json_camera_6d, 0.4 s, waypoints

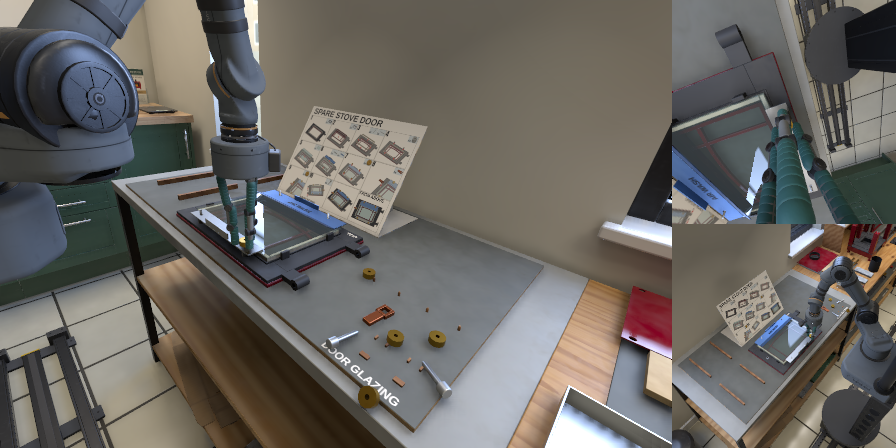R -184 29 662, -7 90 43, -36 37 -85, 23. Base. Camera 385, 7 -90 -43
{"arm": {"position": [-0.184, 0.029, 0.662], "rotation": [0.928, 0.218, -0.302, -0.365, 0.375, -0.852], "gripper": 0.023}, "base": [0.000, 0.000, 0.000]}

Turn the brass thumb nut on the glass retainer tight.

{"arm": {"position": [-0.184, 0.029, 0.663], "rotation": [0.291, 0.430, -0.855, -0.954, 0.065, -0.292], "gripper": 0.014}, "base": [0.000, 0.000, 0.000]}
